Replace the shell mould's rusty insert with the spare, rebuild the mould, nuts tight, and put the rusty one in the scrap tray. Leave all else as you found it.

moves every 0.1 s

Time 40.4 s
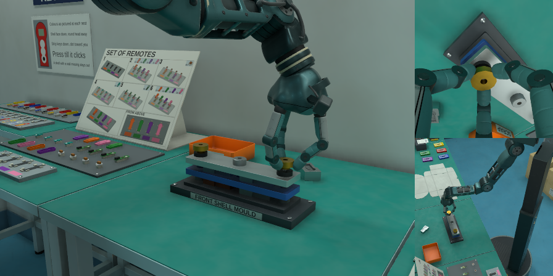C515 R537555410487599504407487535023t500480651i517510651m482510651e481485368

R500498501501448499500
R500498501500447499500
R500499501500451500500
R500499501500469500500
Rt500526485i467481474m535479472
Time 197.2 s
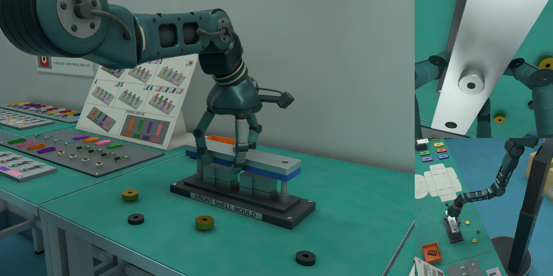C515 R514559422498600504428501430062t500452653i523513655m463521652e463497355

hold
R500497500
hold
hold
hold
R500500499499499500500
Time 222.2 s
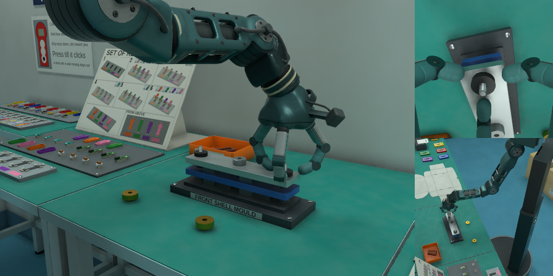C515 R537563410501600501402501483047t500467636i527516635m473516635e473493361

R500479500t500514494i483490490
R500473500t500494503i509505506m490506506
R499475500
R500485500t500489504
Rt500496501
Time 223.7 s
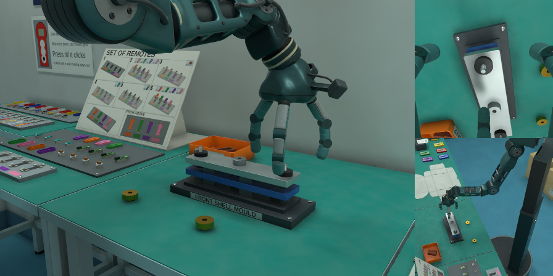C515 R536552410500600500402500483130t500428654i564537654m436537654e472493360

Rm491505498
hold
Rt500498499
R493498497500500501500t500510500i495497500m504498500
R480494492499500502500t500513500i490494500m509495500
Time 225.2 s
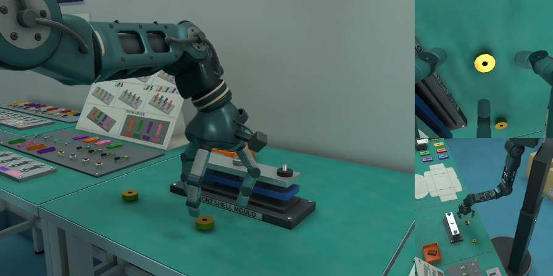C515 R503568397487599498402487486084t500444653i541524653m460523652e454499344

Rt500508500i490494500m510494500
Rt500510500i489494500m510494500
R500500500t500512500i495497500m504498500
Rt500512500i495497500m504498500
Rt500512500
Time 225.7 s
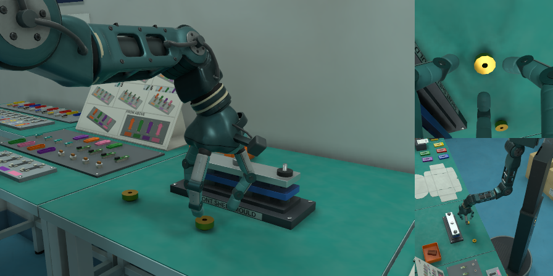C515 R503568397487599498402487486056t500460653i530517653m471517652e454499343

Rt500506498i490495497m509495497
Rt500501500i499500500m500500501
Rt500501500i499499500m501500500
Rt500516496i483490493m516490493
Rt500502500i502501500m499501500
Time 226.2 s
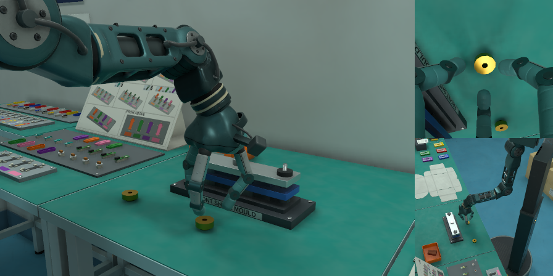C515 R503568397487599498402487486038t500469651i522513651m477513651e454499343

Rt500499501
Ri511506504
hold
hold
R498510498
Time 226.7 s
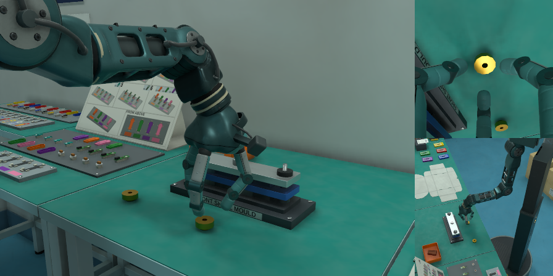C515 R503568397487599498402487486046t500469652i527516653m473515652e454499343

R497519496
R497521497500499501500
R499516499
R500509500500500500500
hold
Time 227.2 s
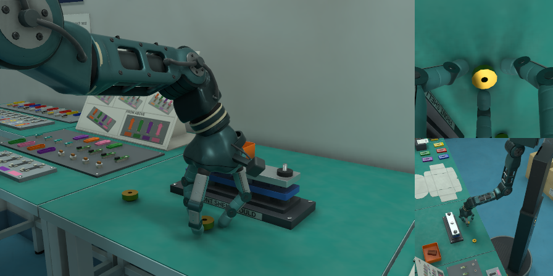C515 R502576396487599498402487486044t500471651i527516653m473515652e454499344

hold
Rt500500502i497498500m502499501
Rt500506501i495497499m507496500
Rt500508501i495497500m509495500
Rt500504501i495497500m505497500
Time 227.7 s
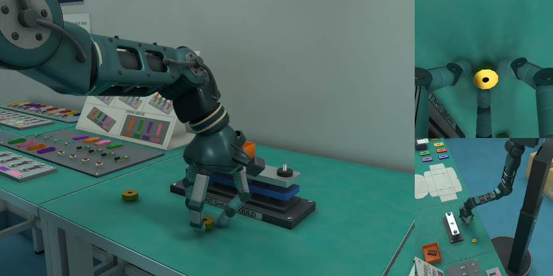C515 R502576396488599499402488486034t500475652i523513652m478513653e454499344

Rt500504500i496498500m504498500
Rt500499500i499500499m501499499
Rt500509496i489494494m513493494
Rt500520490i475486485m526485484
Rt500530482i464479472m537479470
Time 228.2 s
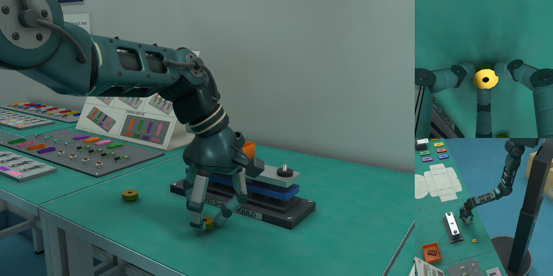C515 R502576396488599498402488486025t500480650i519511651m483510651e454499344

R499502499t500535476i457475461m542476459
Ri457475460
Rm541477461
Ri456475459
Rm541477461
hold
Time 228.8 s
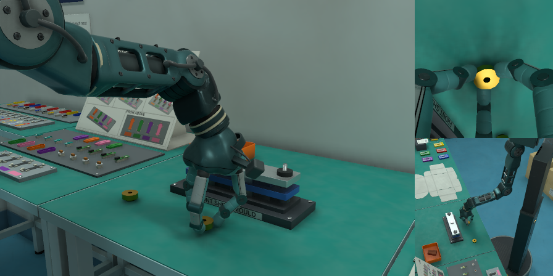C515 R502577396487599498402487486022t500482649i520511651m484509650e454499344

R499499499
R500489499
R504477501500499500500
R514469506500496500500
R524466510500493499500
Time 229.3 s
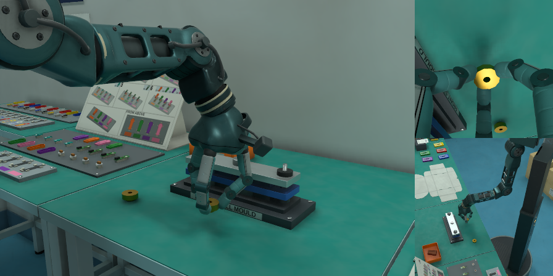C515 R506567398487599498403487482022t500482649i520511651m484509650e454499344

R531466514500491499500t500532478i456475458m541478461
R533469515499491499500m541478461
R535472516499490499500m541478461
R537476516499489499500i456475458m541478461
R539483517500488499500m541478462
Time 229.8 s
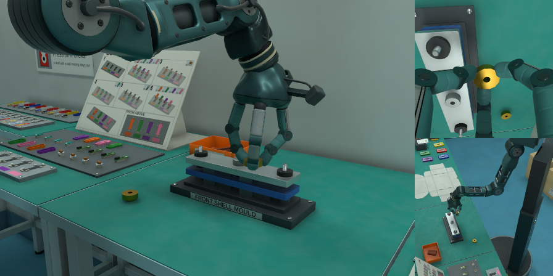C515 R522553405489599495407488466022t500482649i520511651m484509650e466496355

R539490516500489499500i455475458m541478462
R532498513500491499500m542479462
R523504510500493499500m542479462
R511504505m542479462
Rm542479462
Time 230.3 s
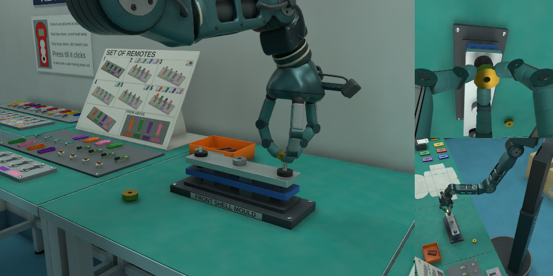C515 R537552411491599493413489453022t500482649i520511651m484509650e477491363

R499499500501500499500m542479461
Rm542479461
R500500500m542479461
Rt501532478i455475457m542479462
R500503501t501532478i455475457m542480462
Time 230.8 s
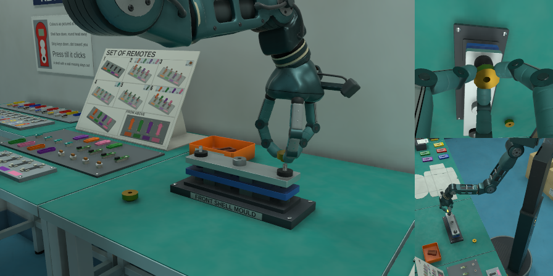C515 R537552411492599493413490453022t500482649i520511651m484509650e477491362

R499505501t501532478i455475457m542480462
R499505500t501532478i455475457m542480462
R500504500m542480462
R500505500t501532479m542480462
R500504500i455475456m542480462
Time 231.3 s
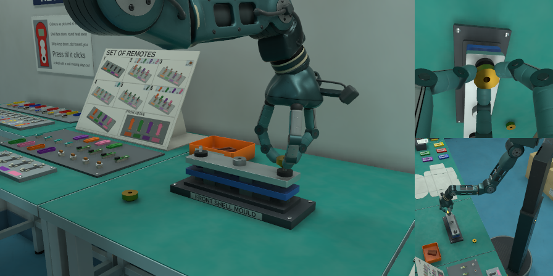C515 R537555411492599494413490453022t500482649i520511651m484509650e477491362

R500503500t501532479m542480462
Rt501532478m542480462
Rt501532479i455475457m542480462
Rm542480462
R500500500500501501500t501532479i455475456m542480462
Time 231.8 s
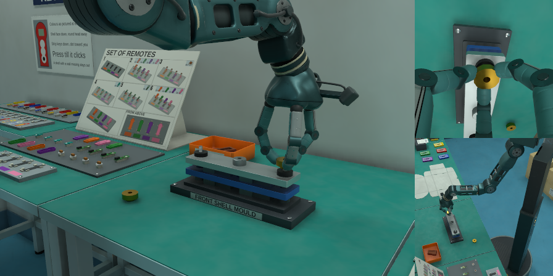C515 R537555411492599493413490453022t500482649i520511651m484509650e477491363

R500500500500506500500t501532479m542480462
R500501499500512500500t501532479i455475456m542480462
R501500499500518500500t501531479m542481462
R501501499500525500500t501532479i455475456m542481463
R501501499500538500500t501531479i455475456m542481463
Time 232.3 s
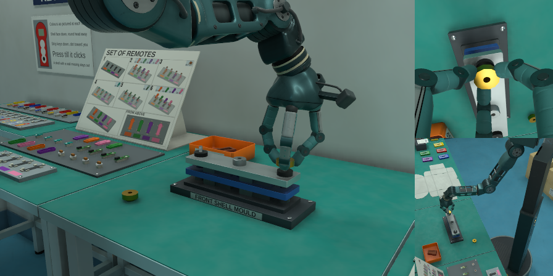C515 R537555411490599497402490484022t500482649i520511651m484509650e478490364

R501501498500548501500t501531479i455475456m542481462
R501501498500553501500t501531479i455475455m542481462
R501501498499554500500t501531480i455475455m542481463
R500501497499554500500t501531480i455475456m542481463
R500501497500554500500t501531480i455475457m542481463
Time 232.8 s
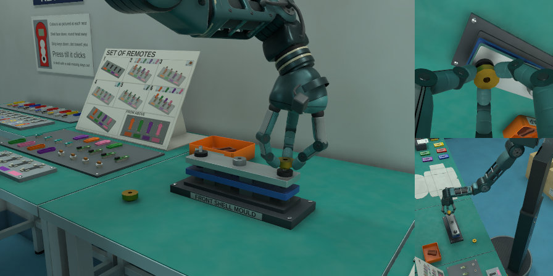C515 R538555410492599507432489572022t500482649i520511651m484509650e484485372

R500501497500554500500t501531480i455475456m542481463
R499501497500554501500t501531480i455475456m542481463
R499501498500554501500t501531480i455475456m542481463
R499501498500554501500t501531480i455475456m542481463
R498500498500555501500t501531480i455475456m542481463
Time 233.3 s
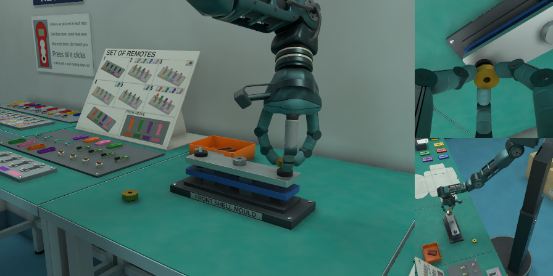C515 R537555409501599511524489596022t500483649i520511651m484509650e493476378

R498500498500555501500t501531480i455475456m542482463
R498501499500554501500t501531480i455475456m542482463
R498501499500554500500t501530480i455475456m542482463
R498500500501554500500t501530480i455475456m542482463
R498501500501554500500t501530480i455475457m542482463
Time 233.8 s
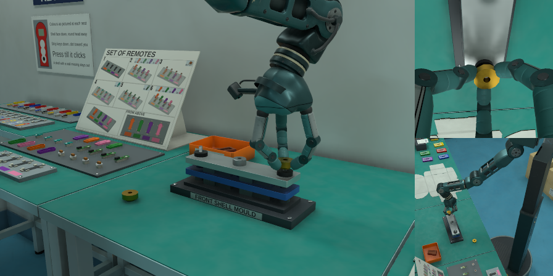C515 R536555409510599505594489533022t500482649i520511651m484509650e498475375

R498501500501555500500t501530481i455475457m542482464
R498501501501555500500t501530480i455475456m542482463
R499501501501555500500t501530481i455475457m542482464
R499501501501555500500t501530481i455475457m542482464
R500501501501554500500t501530481i455475457m542483464
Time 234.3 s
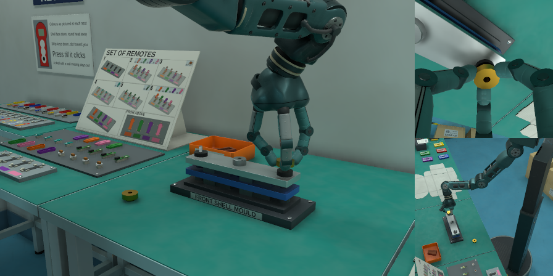C515 R536555410509599494578489438022t500482649i520511651m485509650e491483367

R500501501501555500500t501530481i455475457m542483464
R500501501501555499500t501530481i455475456m542483464
R501501501501555499500t501530480m542483464
R501501501501555499500t501530481i455475456m542483465
R501501501501555499500t501530480i455475455m542483464
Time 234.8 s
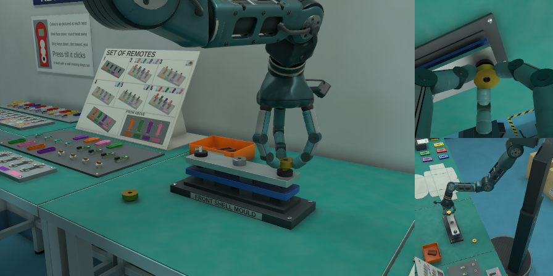C515 R536555411500599489490489401022t500482650i520511651m485509650e482490361

R502501500500554499500t501530481m542483465
R502501500500551499500t501530481m542483465
R501500500501532499500t501530481i455475455m542483465
R500500500501512499500t501530481i455475455m542483465
Rt501530481m542483465
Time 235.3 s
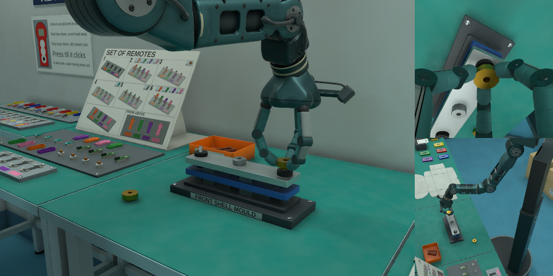C515 R536555411494599491437489423022t500482650i520511651m485509650e478491361

Rt501530481i455475455m542483465
Rt501523487i462479470m533484476
R500501499500499499500t500508496i485492493m513495494
R500501498t500499500i500500501m500500501
R501501497500497500500t500499500i501500500m499500500
R501501497500492500500t500499500i501501500m499501500
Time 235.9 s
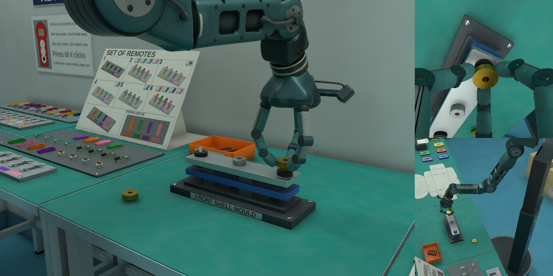C515 R536555411495599491439489421027t500479650i521512652m482510651e478491361

R500501497500475500500t500499499i501501499m499501499
R500501498499457500500t500497499i503502499m498501499
R501500499500448500500i502501500m498501499
R501499500500447501500
R500499501500447501500
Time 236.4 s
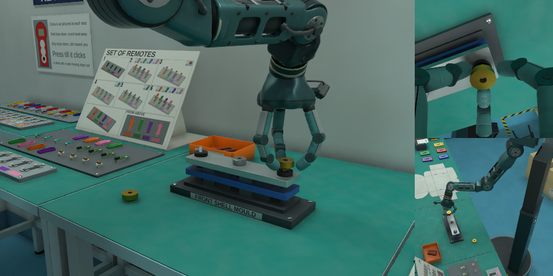C515 R536556410503599488515488402034t500475650i523513651m480512650e483489362

R500499501499447500500t500502500
R500499501500447500500
R500499500500448500500t500499501i501500500m497502501
R500500499500448500500
R500500500499448500500
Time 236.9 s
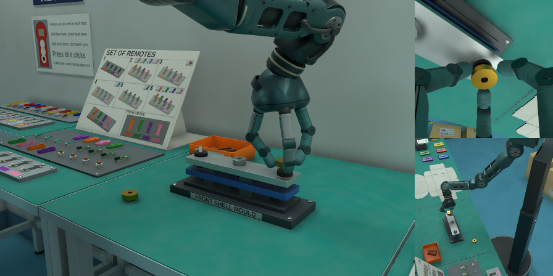C515 R536556410512599494585487449035t500475650i524514651m478513651e492482367

R500499500499448500500t500498501i501501501m498501501
R500499500500447500500t500497501m498501501
R500500500500447501500t500496501i502501501m498501501
R500500500500448500500t500497501
R500499499500448500500m499501500
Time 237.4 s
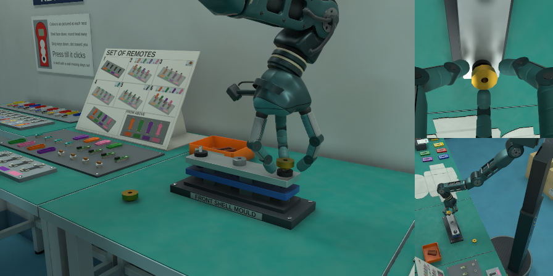C515 R537556410512599507586487550042t500471652i526515652m475514652e496476375

R500500499500447500500m499501500
R501500500500447500500
R500500500500448500500
R500500500500448500500
R501500500500448499500
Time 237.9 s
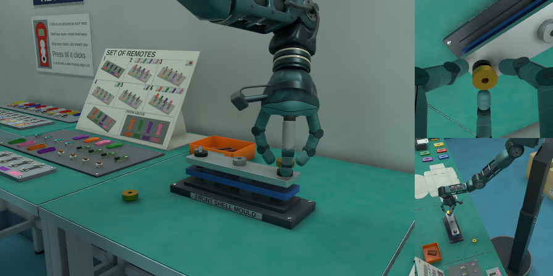C515 R537555410500599514507486599043t500470652i526515652m474515652e492478376

R500500500500447499500
R500500500500447500500
R500500501500448500500
R500500501500448499500
R500500500500447499500
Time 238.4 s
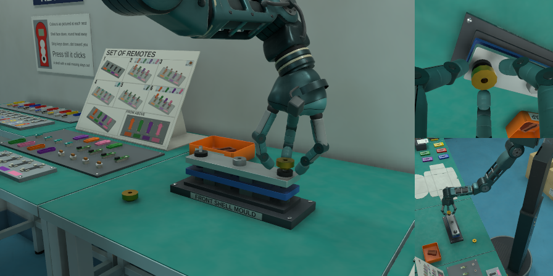C515 R537555410489599508422487561043t500470652i526515652m474515652e483485371

R500500500500447500500
R500499500500448500500
R500500500500448500500
R500500500501448500500
R500500500501452499500
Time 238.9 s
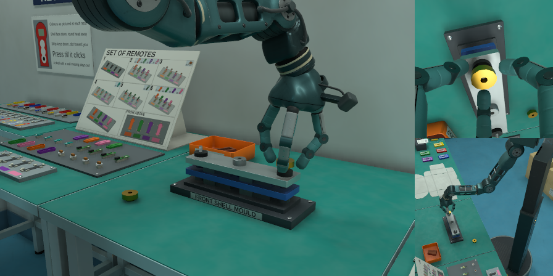C515 R537555410486599497403486479043t500470652i526515652m474515652e479490364

R500500500500469499500
hold
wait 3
R500500499
hold
R499500499
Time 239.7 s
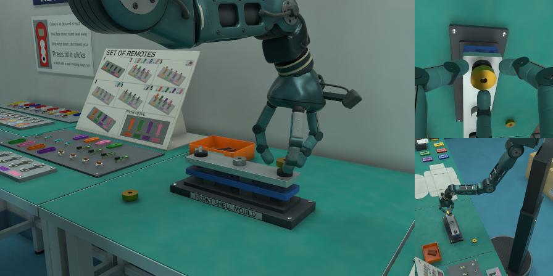C515 R537555410488599494412487454043t500470652i526515652m474515652e478491363

hold
hold
hold
R501500500500501500500t500504500i496498500m504498500
R501500500500502500500
R500500500500502500500t500504500i496498500
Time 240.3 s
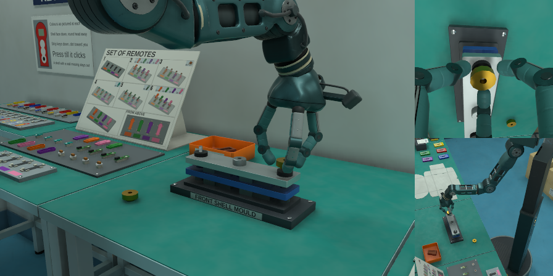C515 R537555410488599494411487456036t500474652i523513652m477513652e478491363

R500500500500503500500t500504500i496498500m504498500
R500500500500504500500t500504500i496498500m504498500
R500500500500508500500t500504500
R500500499500526500500t500511496i486492494m514492494
R499500499500545501500t500522488i473484482m528484482
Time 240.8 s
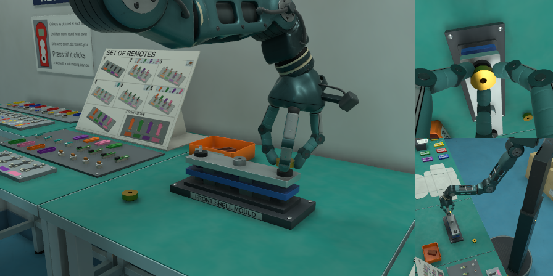C515 R537555410487599498402487483026t500478652i517510652m481511652e478490363

R500500499500554500500t500522488
R500500499500556500500t500522488
R500499499500556500500t500523488i474485482m528484481
R500499499499556500500t500526485i471483478m531482477
R500499499499557500500t500528483i468482475m534480473
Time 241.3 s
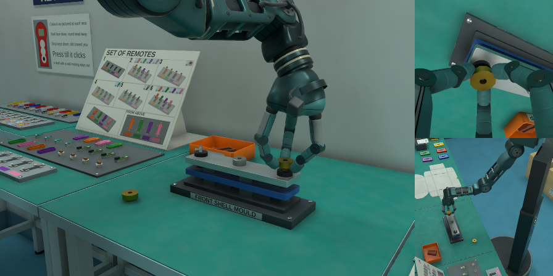C515 R536556410492599510435487575024t500479651i516509651m482510651e483486371

R500499498500557501500i469482476m533480474
R500499498500556501500m533480474
R500499498500556501500t500529483i467481474m534480473
R500499498500556500500t500530482i466480472m535479471
R499499498500556500500
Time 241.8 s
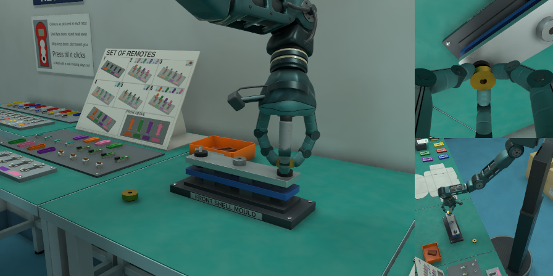C515 R536556410505599512531487594023t500479651i516509651m482510651e492478377

R499499498501557501500
R499499498501557501500
R499499498501556501500
R499499499501556501500
R499499499501557500500
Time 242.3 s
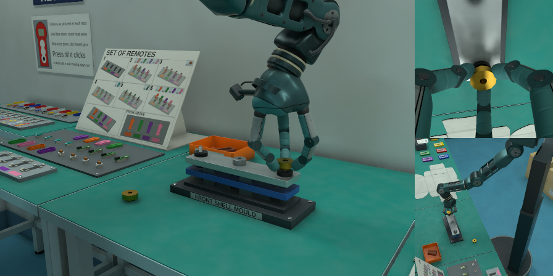C515 R537556410512599503594487532023t500479651i516509651m482510651e496476375

R499499499501557500500t500529482i467480473m534479472
R499499499501557500500
R499499499501557500500
R499499499501557500500
R499499499501557499500
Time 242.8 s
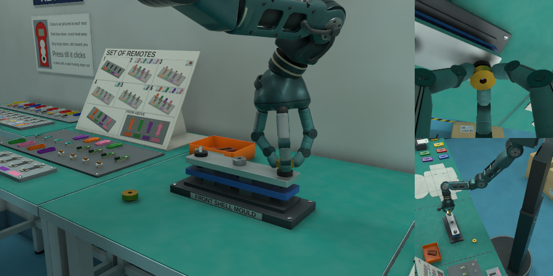C515 R537556410508599489568487428023t500479651i516509651m483510651e491483367

R499499499501557499500t500530481i466480472m534479471
R499499500501557499500t500531481i466480472m534479471
R500499500501557499500i466479472m535479471
R500499499501556499500t500532480i465479470m536478469
R500499499500556499500i465479470m536478469
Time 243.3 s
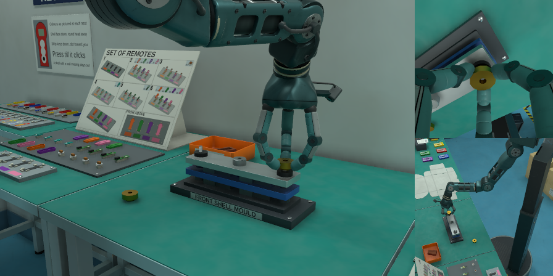C515 R537556410495599487472486405023t500479651i516509651m483510651e482489362

R500499500500553499500i466479471m535478469
R500499500501534499500i466479471m535478469
Ri466479471m535478469
Rt500529483i468480475m533479473
Rt500524487i474483482m527482480
Rt500523488i476484483m525483482
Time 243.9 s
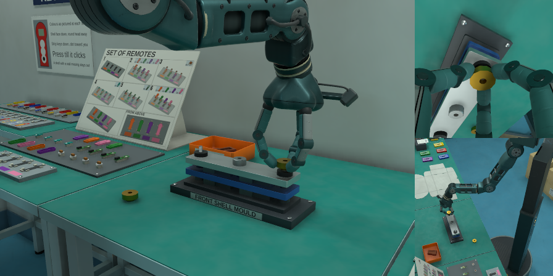C515 R537556410491599490437487423024t500479651i516509651m483510651e479491361

Ri476484483m525483482
R500498501i476484483m525483482
Ri476484483m525482482
Ri476484483m525482482
Ri476484483m525482482
Ri476484483m525482482
Rt500524487i475483482m527481480
Rt500513494i486491492m515490491
Rt500499500i499500500m501500500
R500498501500498500500i501500500m499500500
R500498501500496500500t500499500i501501500m499501500
R500499501500484500500t500499499i501500499m499501499
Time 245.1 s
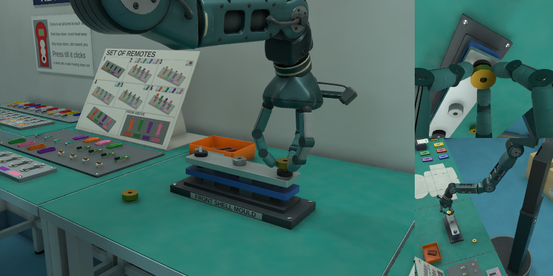C515 R537555410492599490439487421029t500477652i519511652m480511652e479491361

R499500500499466500500t500497500i501501499m498501499
R499500500499453500500t500494500i505503499m495503500
R500500500500448500500t500495501i506504500m495503501
R500500500501447500500i505503501
R499501499501447500500t500499501m498501501
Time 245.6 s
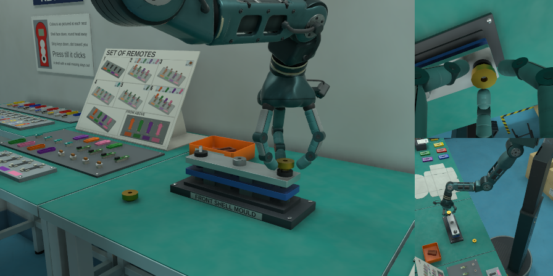C515 R536555410502599487515487402041t500471652i525515652m476514652e484488363

R500500499500447500500
R500500500500448500500
R500500500500448500500
R500500500500448500500m499500500
R500499499500447500500
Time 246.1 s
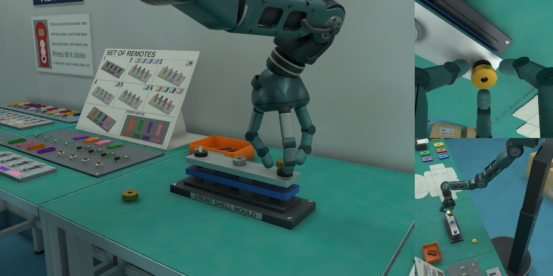C515 R536555410512599494585487449042t500471652i526515652m475515652e493482368

R500499499500447500500
R500500499499448500500
R500500500499448500500
R500500500500447500500
R500500500500448500500
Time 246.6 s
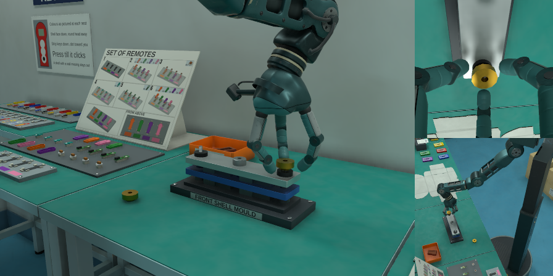C515 R537555410512599507585486550043t500471652i526515652m474515652e496476375

R500500500500448500500
R500499500500448500500
R500500500500447500500
R501500500500447500500
R500500500499447500500
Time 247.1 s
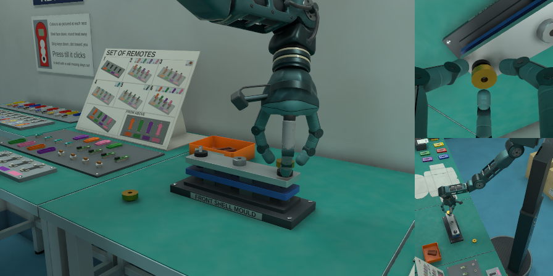C515 R537555410500599514507486599043t500471652i526515652m474515652e491479376

R500500500500448499500
R500500500500448499500
R500500500500448500500
R500500500500447500500
R500500500500448500500
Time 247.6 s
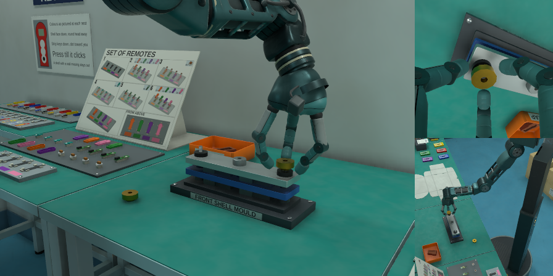C515 R537555410489599508422486561043t500471652i526515652m474515652e483486370

R500500500500448500500
R500500500501448500500
R500500501501448499500
R500500500501447499500
R500500500500459499500
